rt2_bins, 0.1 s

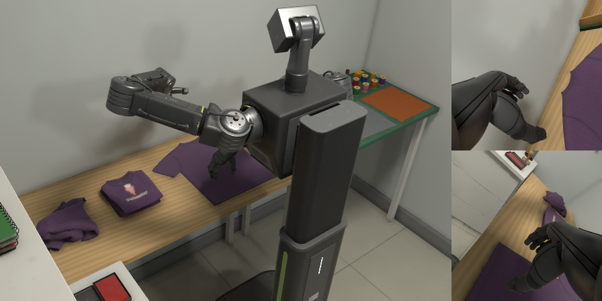R 260 88 98, 0 0 -100, 12 99 0, 60, tips 13 3 105, 18 76 105, 3 75 105, -10 75 102, -23 76 91. L 544 148 241, 0 0 -100, -87 50 0, 61, tips 13 -3 104, 18 -77 106, 3 -77 105, -10 -77 102, -23 -77 91. Base. Camera -800 892 1181, 64 -49 -59, -59 -81 3

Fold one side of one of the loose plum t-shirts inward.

0 126 131 125 128 128 129 91 128 129 128 128 128 128 128 127 128 128 126 128 128 126 127 125 133 116 128 128 115 86 128 126 128 128 129 128 128 129 128 128 129 128 128 130 128 128 128 128
